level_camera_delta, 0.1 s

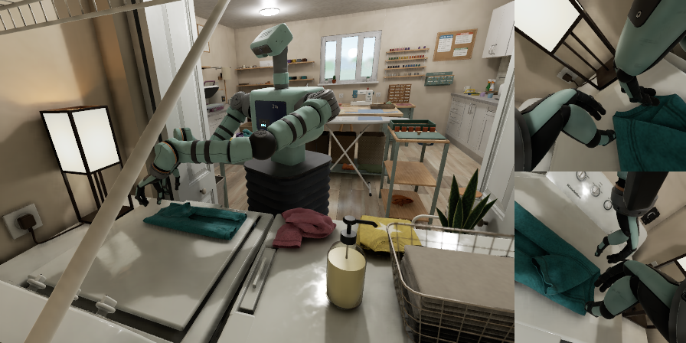R -344 377 859, 0 100 0, -58 0 -82, 28, tips 13 19 104, 18 60 105, 3 60 105. L -381 377 765, 0 100 0, 100 0 -1, 29, tips 13 -19 104, 18 -61 105, 4 -60 105. Base. Camera 470, -2 35 94, 100 6 0

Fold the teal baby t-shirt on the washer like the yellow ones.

R498511500500505500493t501507499i500496499m500497499 L498510501500503500495t500496500i500501500m500502500 B500500500
